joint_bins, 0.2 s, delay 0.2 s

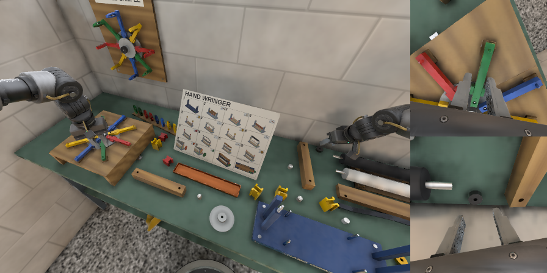R joints 85 60 -109 70 -42 0 104, 628 -569 84, 44 -1 -90, 1 100 0, 46. L joints 101 42 -125 76 -66 14 -32, 583 436 129, 0 0 -100, -40 91 0, 24. Torso joints 821. Base. Head 0 47. Camera 130 0 666, 68 0 -73, 0 -100 0

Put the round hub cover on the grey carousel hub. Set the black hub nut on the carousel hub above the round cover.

128 128 128 128 128 128 128 106 126 126 140 164 124 113 166 55 128 128 128 128 128 128
